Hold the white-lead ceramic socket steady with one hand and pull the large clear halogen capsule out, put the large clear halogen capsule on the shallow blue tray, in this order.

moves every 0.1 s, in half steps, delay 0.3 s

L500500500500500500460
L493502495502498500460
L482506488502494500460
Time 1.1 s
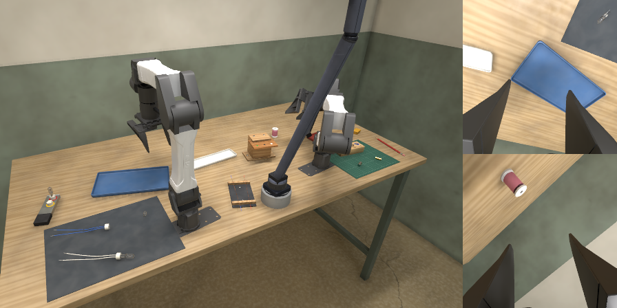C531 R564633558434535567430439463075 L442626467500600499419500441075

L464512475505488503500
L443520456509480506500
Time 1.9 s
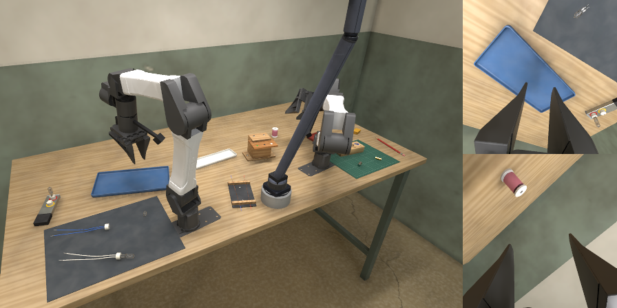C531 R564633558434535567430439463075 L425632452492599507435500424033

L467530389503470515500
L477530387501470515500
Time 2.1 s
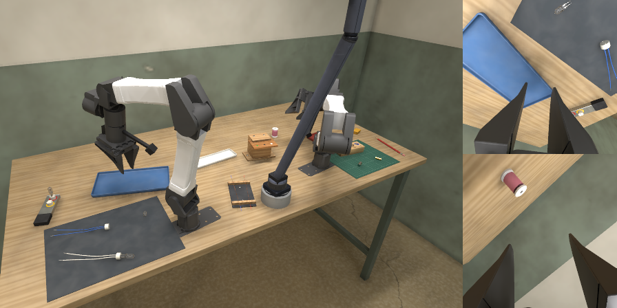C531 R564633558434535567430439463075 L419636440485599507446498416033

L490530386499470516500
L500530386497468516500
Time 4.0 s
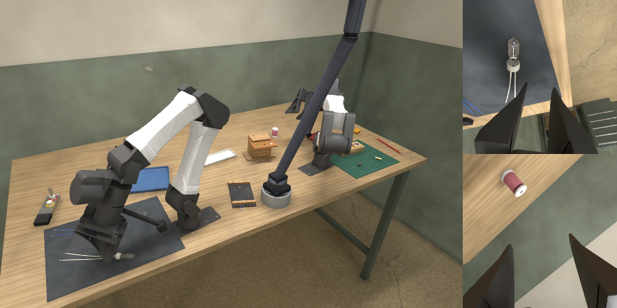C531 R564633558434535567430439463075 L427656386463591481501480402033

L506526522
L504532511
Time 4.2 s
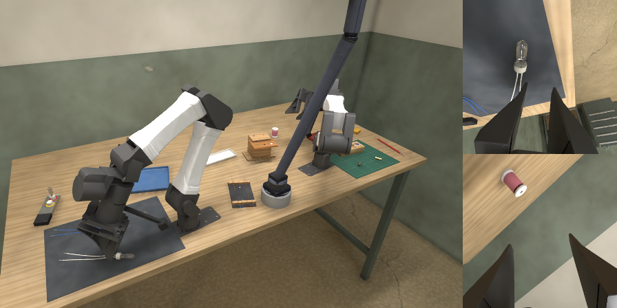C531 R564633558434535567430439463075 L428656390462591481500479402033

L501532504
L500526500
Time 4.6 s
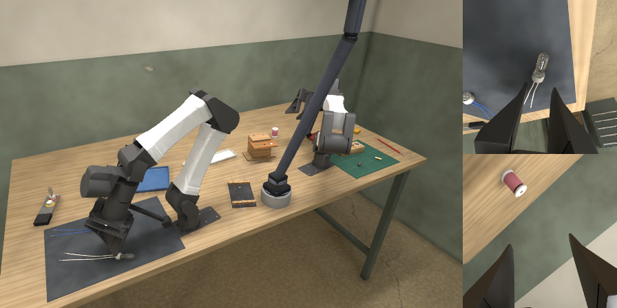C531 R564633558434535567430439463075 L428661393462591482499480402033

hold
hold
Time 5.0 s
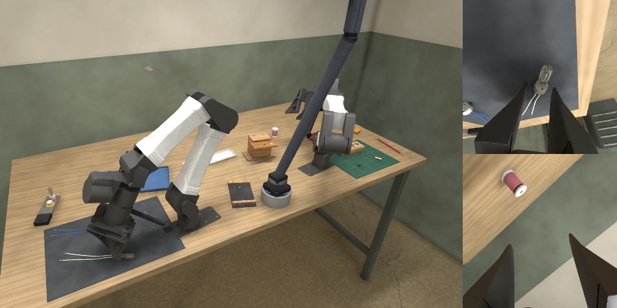C531 R564633558434535567430439463075 L428664393462591482499480402033

L499508496
L498506498
L498504498498500500493
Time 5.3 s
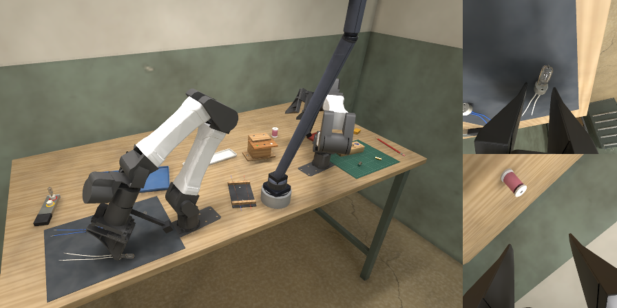C531 R564633558434535567430439463075 L428664393462591482499480402033

hold
L498502498500500500493
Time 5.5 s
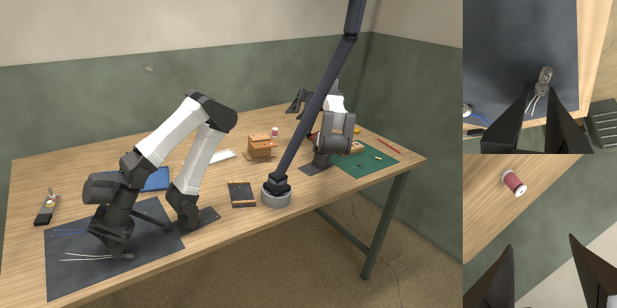C531 R564633558434535567430439463075 L428664393462591482499480402026

hold
L498500500498500502493
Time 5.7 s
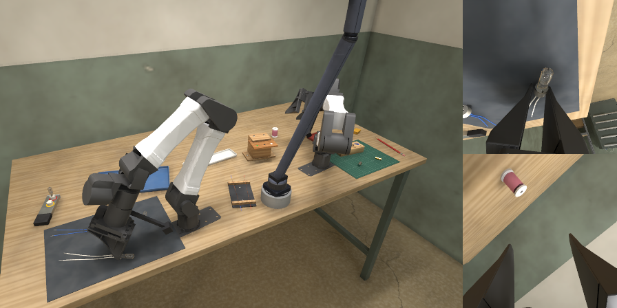C531 R564633558434535567430439463075 L428665393463591482499480402019

L498500500498500502500
R498498500500500500460
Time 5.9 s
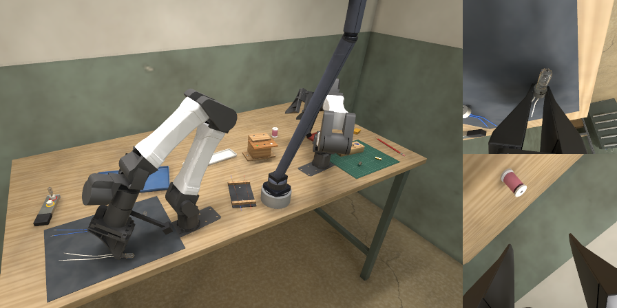C531 R564633558434535567430439463075 L428665393463591482499480402016

R490492498498496502460 L498492498
R480480498493492503466 L498480498
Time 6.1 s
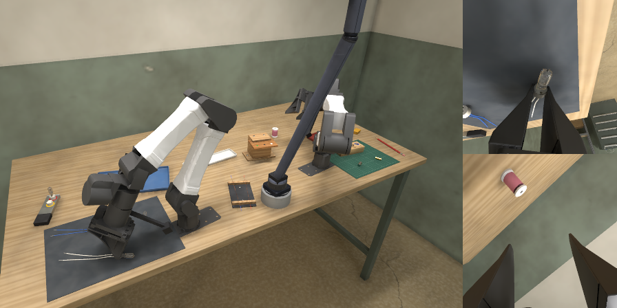C531 R564633558434535567430439463075 L428665393462591481499479402016

R464464497485484505500 L498456498
R446450495478478506500 L498434500500500500500
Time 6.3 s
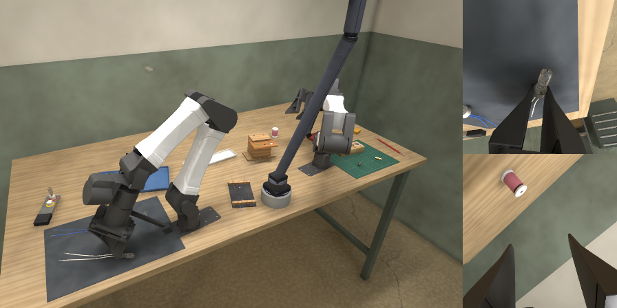C531 R563633558434535566430439463040 L428664393462591481499479402016

R430440492475474505500 L495418507502502500500
R420438492473472505500 L492418519506502501500
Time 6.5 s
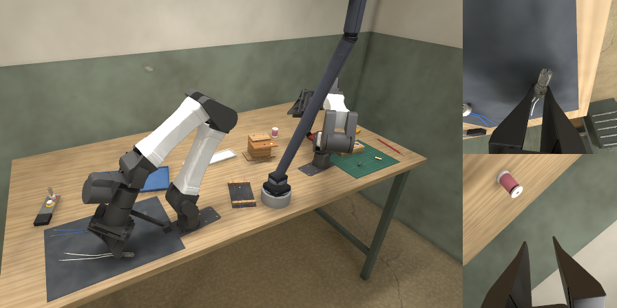C531 R561631558431536563432437462028 L428662393462591481499479402016

R411440488471472502500 L482434541513502505500
R405444485471472500500 L473454564521504506500
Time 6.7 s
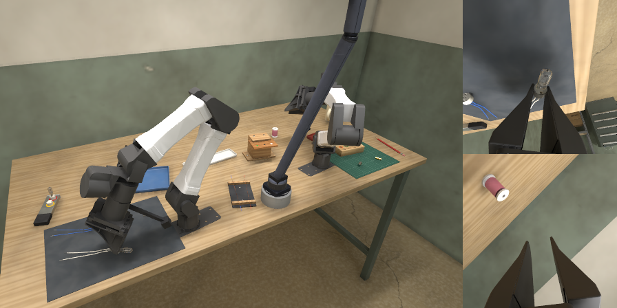C531 R554624556424540552438432461028 L427653393462591482499480402016

R398446478474472497500 L466472587527506505500
R394452471474472495500 L467484604534506505500
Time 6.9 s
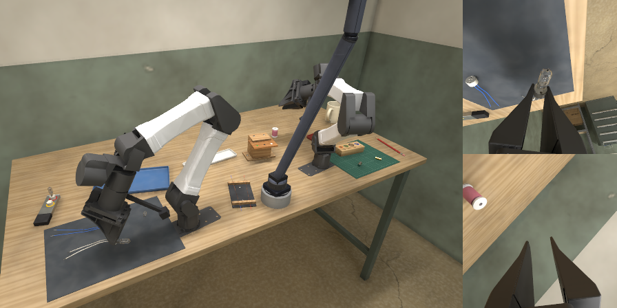C531 R548620556420542543442428462028 L426648395461591484498482402016

R393460463475472493500 L476490611536506501500
R392468456475472491500 L485488615535506497500
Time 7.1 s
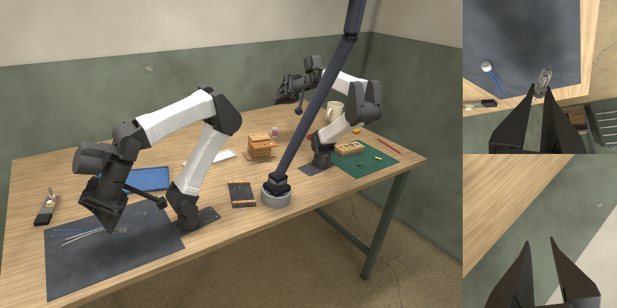C531 R536613553416547528446424463028 L422644404458591493497491400016

R394474448477474491500 L497486618536506493500
R394478440480476490500 L507486620535506489500
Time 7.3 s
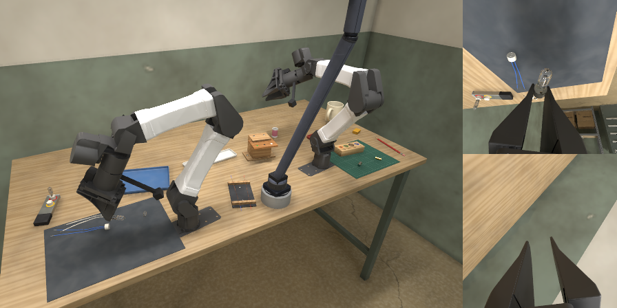C531 R526609550415550516448422465028 L420643414457590505495503400016

R399484431482478488500 L518486618533506486500
R405490426484478487500 L525484613532506482500
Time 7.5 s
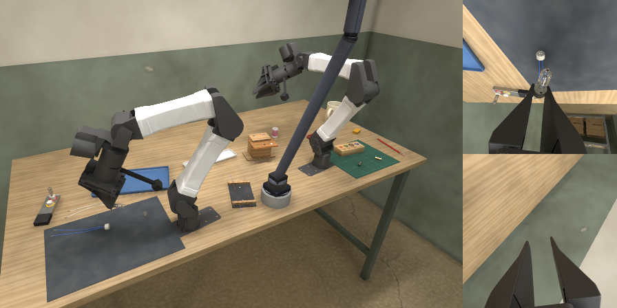C531 R519607547415553507449422465028 L419642422458590513493511401016

R410494419484478487500 L536480609531506480500
R413498414486480487500 L542478606529508477500
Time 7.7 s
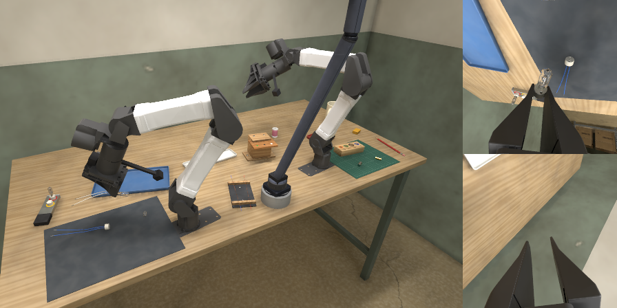C531 R509605541417555496449421466028 L419640433462589525491523403016

R421502407486480487500 L553476602528508473500
R428506402489482486500 L560474598524508470500
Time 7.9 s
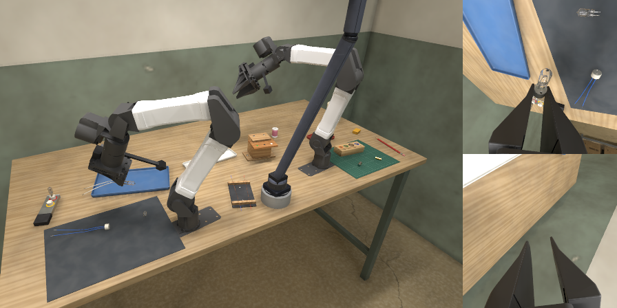C531 R498604532421559485448421467028 L422638446469588537491536407016

R437508398491482486500 L567472593521508467500
R441512395493482486500 L572470588519508465500
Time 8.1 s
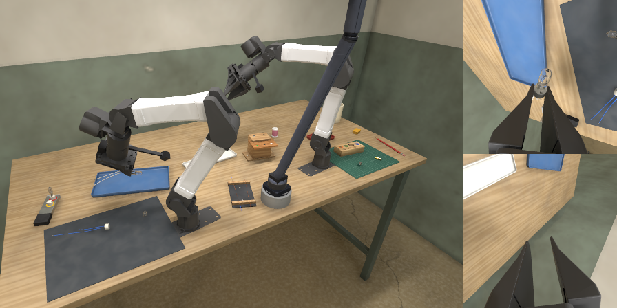C531 R492604525423561480447422467028 L426637454475586544491543410016

R448514394493482486500 L580470581515508464500
R453518395494484487500 L584470572511508463500
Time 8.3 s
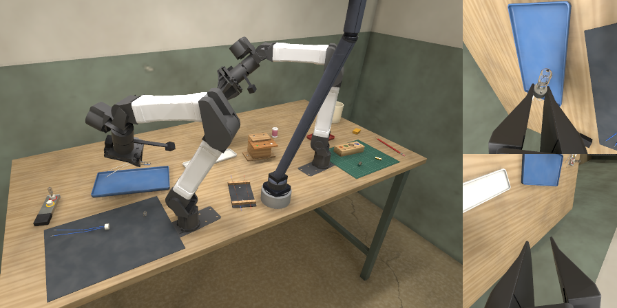C531 R485604516427563473446423466028 L431634463485585551493551414016

R458522402494486489500 L584472561507508465500
R465526418496490491500 L576474550505508466500
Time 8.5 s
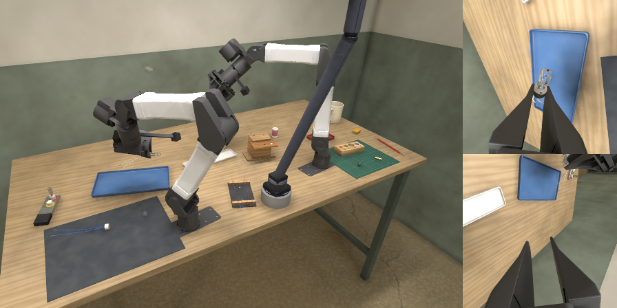C531 R480605506432565467445424465028 L438631471496582556497556417016

R474524444497494493500 L560478534503506474500
R482520466 L542484523502504482500
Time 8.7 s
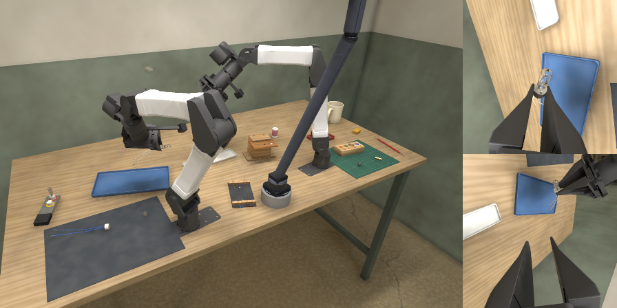C531 R474607494437567461444426463028 L448628479510580559502559420016

R489512484 L522492511
hold
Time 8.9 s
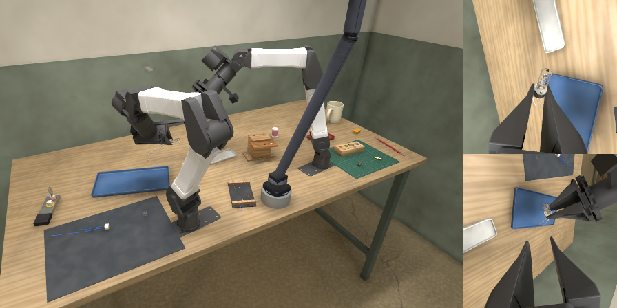C531 R472609489439568459443427462028 L453626482517578560505560420016

L504498503500500498500
hold
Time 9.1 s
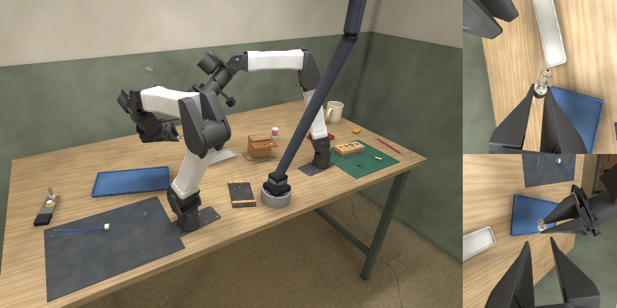C531 R471611486440569458443427462028 L456625483522577560507560420016

hold
hold
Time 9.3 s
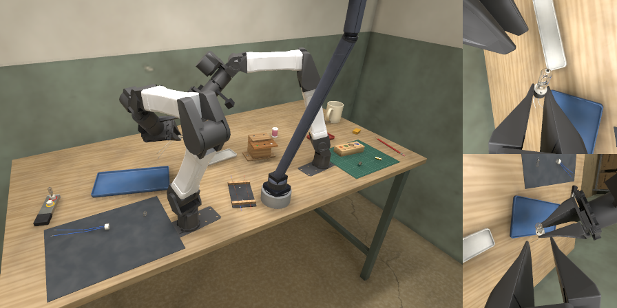C531 R470611486440569458443427462028 L457625484522577559507560420016

R492506498500502498500
R487514493501504496500
R478524487500504492500
R473530482500504490500
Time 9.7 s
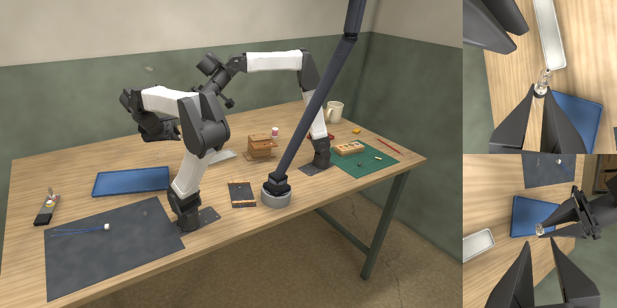C531 R470612486441569459442428462028 L457625484522577559507560420016

R473532482500504492500
R476530485
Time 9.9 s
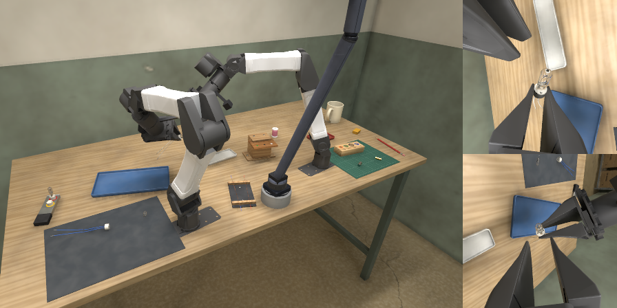C531 R468613485442570459440429463028 L457625484522577559507560420016

R484524489
R489516492
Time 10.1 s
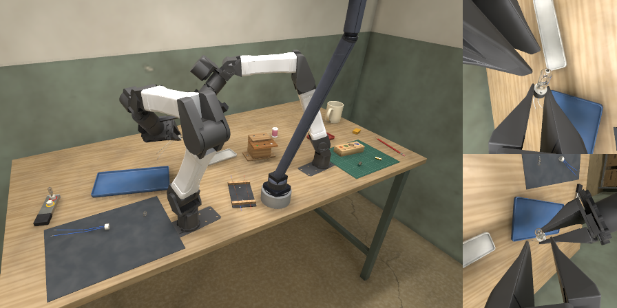C531 R466616483443572460438431464028 L457625484522577559507560420016

hold
hold
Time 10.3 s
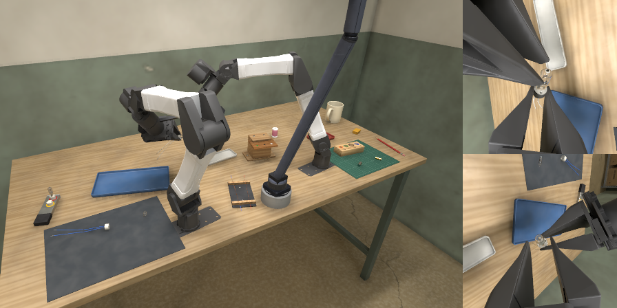C531 R464619482444572460437431464028 L457625484522577559507560420016

R498502500
R498502500500502498500
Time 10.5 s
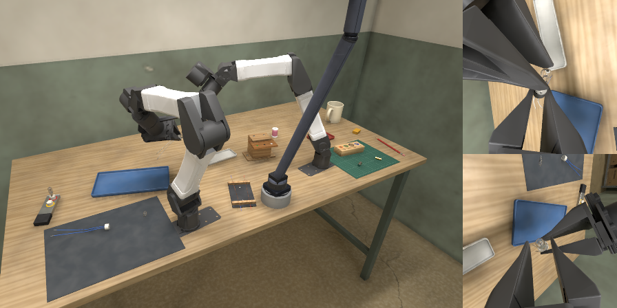C531 R464619481444572460437431464028 L457625484522577559507560420016

hold
hold
R498500502500500500497
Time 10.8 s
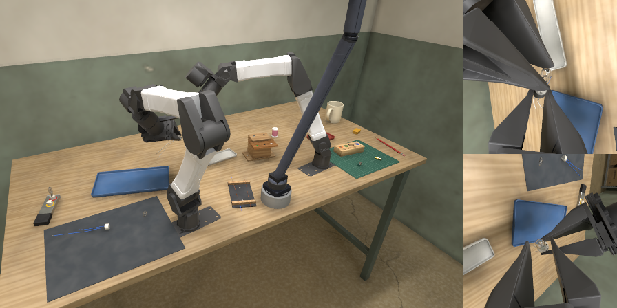C531 R464620481444572460437431464028 L457625484522577559507560420016

R498498502500500500497
R498498500500500500497
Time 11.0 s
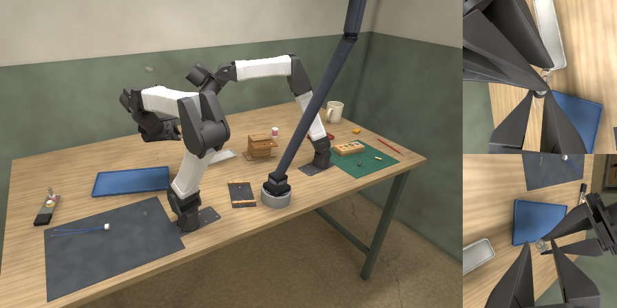C531 R463620481444573460437431464028 L457625484522577559507560420016

R500500500500500500497
R500502500500500500497
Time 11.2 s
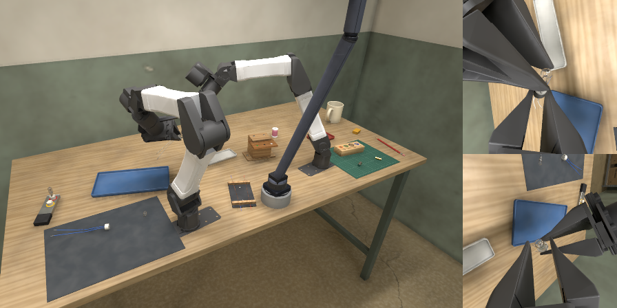C531 R463619482443572460437431464023 L457625484522577559507560420016

R500502500500500498497
R500502500500500500497
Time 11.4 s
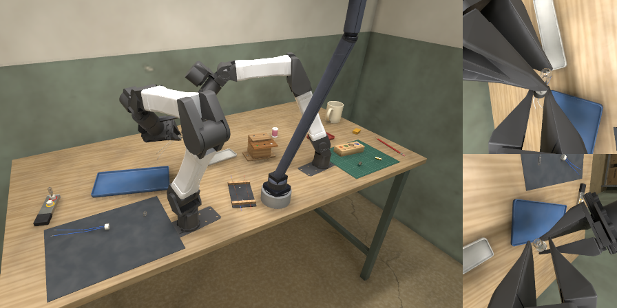C531 R463619482443572460437431464020 L457625484522577559507560420016

R500502500500500500497
R500502502500500500497
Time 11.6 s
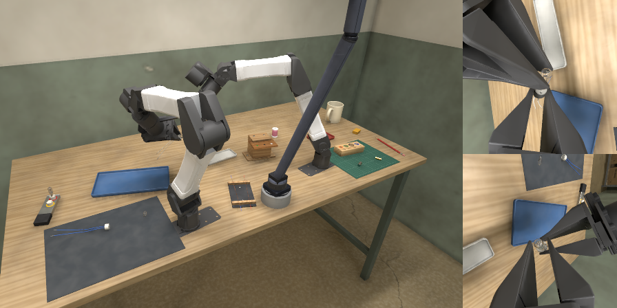C531 R463619482444573461437431464019 L457625484522577559507560420016

R500500500500500500497
R500500498500500500497
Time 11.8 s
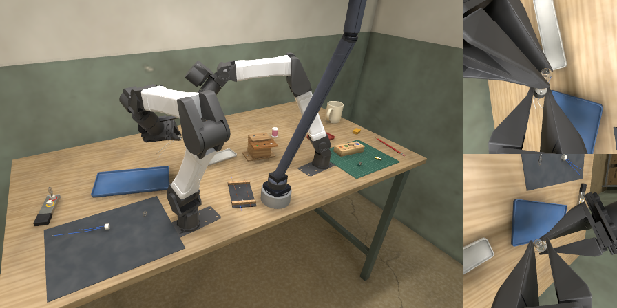C531 R463619482444572461437431465014 L457625484522577559507560420016

R500500500500500500497
R500500500500500500497
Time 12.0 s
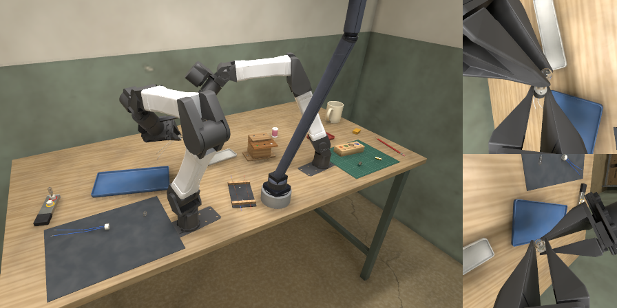C531 R463619482443572460437431464013 L457625484522577559507560420016

hold
hold
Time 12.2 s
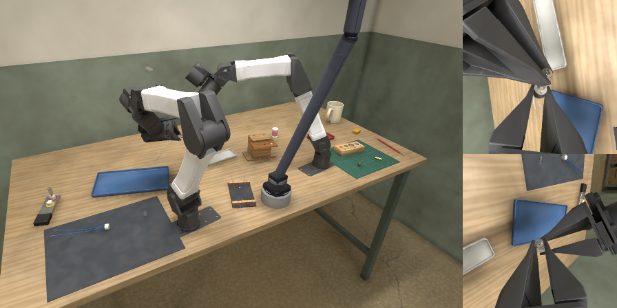C531 R463619482444573460437431464011 L457625484522577560507560420016

R500498498498498500500 L500500500
R506492491494496499500 L489504502499498504500
R514484480490492498500 L481508502498496510500
R519478475486488499500 L471512502495494515500
R525474468484486499500 L465516503494492519500
R528472463482484498500 L458520504493492523500
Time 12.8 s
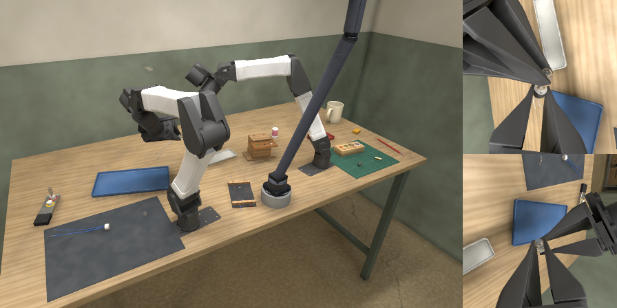C531 R463619481444572460437431464011 L457625484522577560508559420016

R531468459480482496500 L452522505493490525500
R533466456478482496500 L446524504493488527500
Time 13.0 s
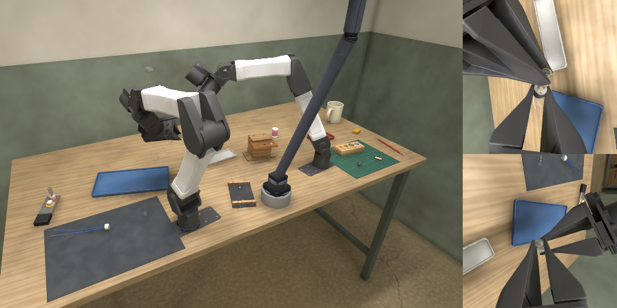C531 R464618481444572459437431464011 L457625484521578559508559420016

R534462454476482497500 L442526505492488529500
R526468462478484498500 L452520505495492526500
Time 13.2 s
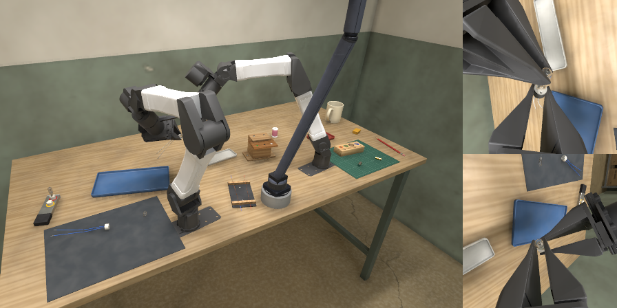C531 R464618481445572458437431464011 L456625484521578559508559419016

R518484481486490497500 L471510502497494516500
L484506501
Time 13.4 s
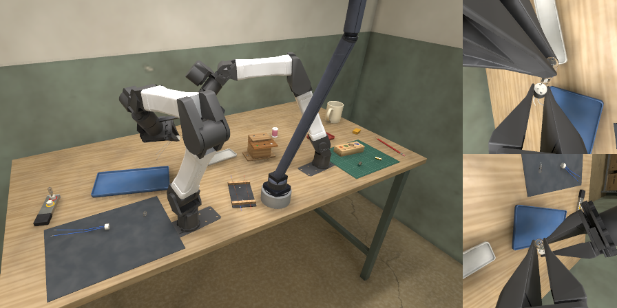C531 R467615477447569451439429465011 L452627484513581558506557418016

hold
R503498496
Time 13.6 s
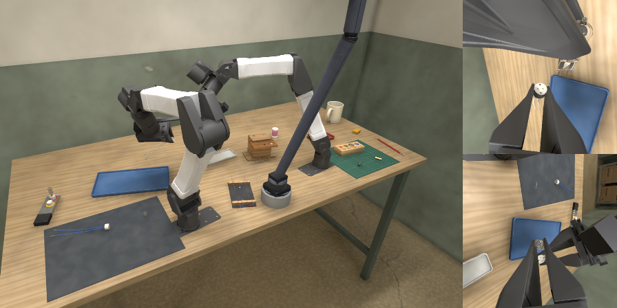C531 R468613475450567446440428466011 L449628484507582557504557418016

hold
hold
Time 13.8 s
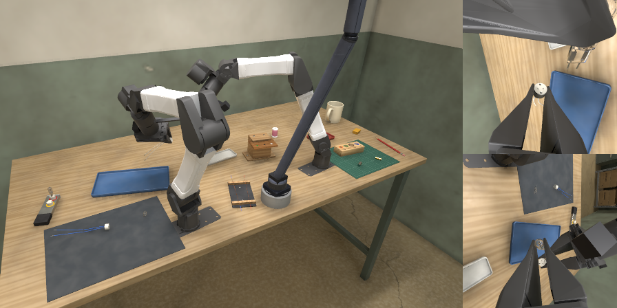C531 R469613474450567445440428467011 L448629484506582557504557418016

hold
R498502500502498502500 L484504491498498508500
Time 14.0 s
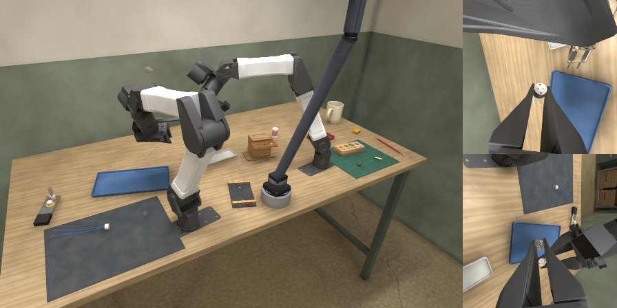C531 R469613474450567445440428466011 L448629484506582557504557418016

R492508498507496505500 L467510479495498513500
R480518500515492509500 L445516459494496521500
R471526502522488514500 L429522437491494527500
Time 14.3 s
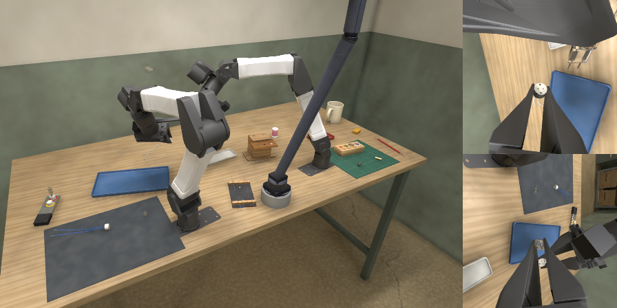C531 R469613474450567445440427466011 L447629483504582556504556417016

R465534503527486518500 L419526417488492532500
R463536503531486518500 L421526407484492531500
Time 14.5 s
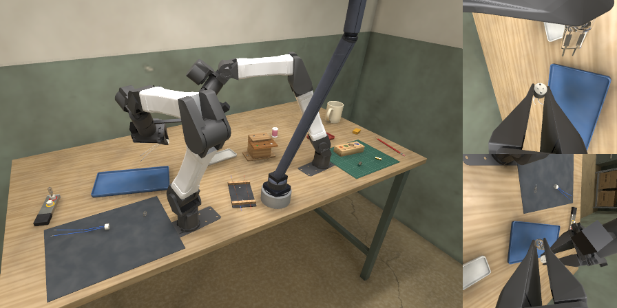C531 R467614474449568447443427462011 L443630481499583555502555417016

R460538504531484518500 L426524398480494531500
R460536504531484518500 L435524393476496528500
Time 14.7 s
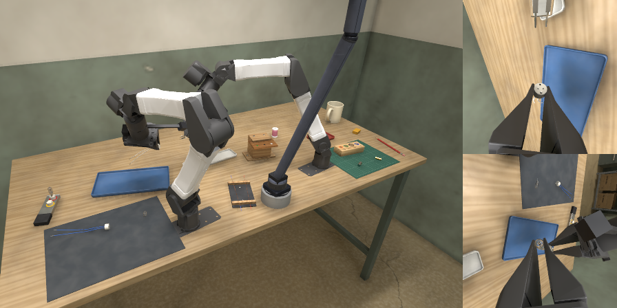C531 R464617474448569450449428453011 L435633473489585552498552415016

R460538504533484519500 L445524385473494525500
R460536506533484519500 L456522381471494523500
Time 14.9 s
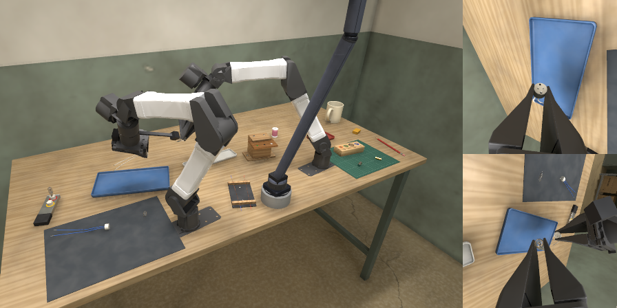C531 R460621475446571455455430444011 L428635464479586546496546411016

R460536506533482519500 L468520375469494520500
R460536504533482517500 L476520373466496518500
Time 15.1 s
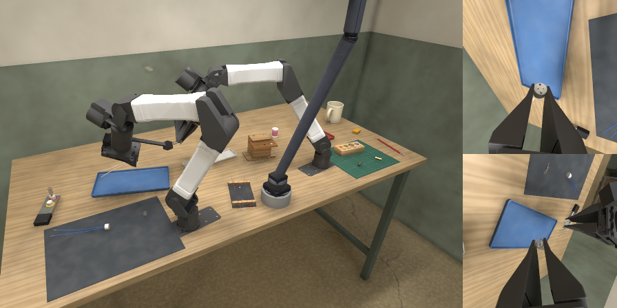C531 R457624475444572459463434435011 L422637454470588538494538408016

R462536505533484517500 L489518371465496511500
R462536507534484515500 L499516371466496509500
